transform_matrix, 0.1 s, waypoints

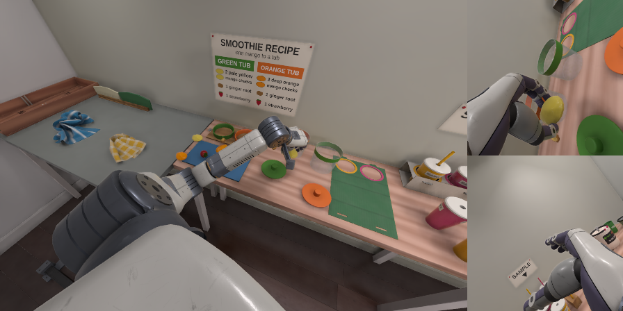R 460 -388 355, 71 70 -2, 66 -66 36, 96, tips 15 -12 123, 21 106 124, 4 106 125, -13 107 122, -28 104 102. L 614 294 114, 32 31 -90, -88 45 -15, 37, tips 15 -21 124, 24 -75 125, 6 -71 126, -10 -41 57, -21 -40 52. Base. Head 48 45. Camera 104 61 599, 47 53 -71, 74 -67 0
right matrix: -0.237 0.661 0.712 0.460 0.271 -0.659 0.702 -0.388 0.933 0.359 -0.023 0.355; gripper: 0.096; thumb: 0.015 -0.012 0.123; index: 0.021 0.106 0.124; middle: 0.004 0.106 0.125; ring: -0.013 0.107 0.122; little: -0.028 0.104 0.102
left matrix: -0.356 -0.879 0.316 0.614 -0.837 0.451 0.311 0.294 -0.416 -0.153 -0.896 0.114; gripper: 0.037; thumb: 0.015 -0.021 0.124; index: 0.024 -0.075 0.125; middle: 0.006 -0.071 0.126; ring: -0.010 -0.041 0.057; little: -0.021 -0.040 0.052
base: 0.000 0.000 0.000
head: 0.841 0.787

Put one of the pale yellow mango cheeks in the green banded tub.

right matrix: -0.237 0.661 0.712 0.460 0.270 -0.659 0.702 -0.389 0.933 0.359 -0.023 0.355
left matrix: -0.360 -0.870 0.338 0.641 -0.824 0.466 0.322 0.271 -0.438 -0.162 -0.884 0.126; gripper: 0.023; thumb: 0.016 -0.031 0.122; index: 0.023 -0.069 0.125; middle: 0.006 -0.064 0.124; ring: -0.010 -0.041 0.056
base: 0.000 0.000 -0.001
head: 0.828 0.785
